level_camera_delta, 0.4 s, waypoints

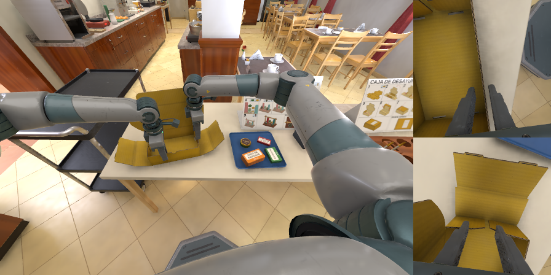R -51 522 501, -1 100 2, 25 2 -97, 50. L -196 543 377, 0 100 0, 25 0 -97, 26. Base. Head -15 48. Camera 606, 0 74 67, 100 0 0

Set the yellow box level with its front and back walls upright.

R501509498498500499499 L501453500 B500500500 E501500
